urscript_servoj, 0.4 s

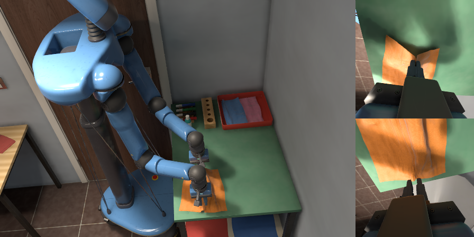R joints 35 8 104 2 -109 -122, 416 -443 849, 5 0 -100, 100 -4 5, 13. L joints -55 37 60 -3 -94 142, 425 -250 855, 7 -1 -100, 100 -3 7, 2. Torso joints 677. Base. Camera 418 -1282 2217, -5 72 -69, 99 -3 -11
servoj([0.6109, 0.1393, 1.8173, 0.0289, -1.9104, -2.1326]) # right
rq_move(219) # right
servoj([-0.9551, 0.6509, 1.0436, -0.0546, -1.6471, 2.4865]) # left
rq_move(250) # left
set_torso([0.677])
set_base([0.000, 0.000, 0.0000])

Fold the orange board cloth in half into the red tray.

servoj([0.5869, 0.1314, 1.7614, 0.0081, -1.8816, -2.1161]) # right
rq_move(118) # right
rq_move(251) # left
set_base([0.000, 0.000, 0.0004])
